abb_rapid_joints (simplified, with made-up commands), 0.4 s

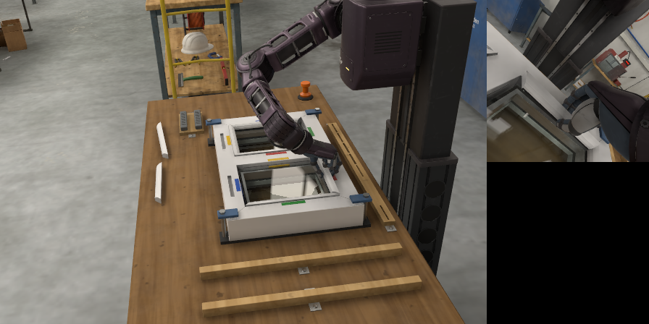R joints 65 -2 -104 93 112 -76 -92, 195 120 924, -18 2 -98, -98 -4 18, 14, tips 13 24 105, 20 51 105, 5 50 105, -9 36 47, -18 35 43. Torso joints 765. Base. Camera 509 1257 1675, -7 -85 -52, -99 11 -5
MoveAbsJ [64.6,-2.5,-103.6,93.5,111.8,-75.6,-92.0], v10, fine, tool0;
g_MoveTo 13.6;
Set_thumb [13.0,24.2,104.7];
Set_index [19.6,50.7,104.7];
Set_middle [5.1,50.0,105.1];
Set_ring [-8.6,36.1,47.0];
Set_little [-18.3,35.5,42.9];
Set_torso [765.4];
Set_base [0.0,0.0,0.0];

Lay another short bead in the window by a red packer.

MoveAbsJ [64.7,-2.3,-103.6,93.5,111.9,-75.7,-92.3], v10, fine, tool0;
g_MoveTo 18.5;
Set_thumb [12.6,21.4,104.6];
Set_index [19.7,54.6,104.8];
Set_middle [5.2,53.8,105.6];
Set_ring [-8.9,35.5,46.6];
Set_little [-17.9,35.0,42.8];
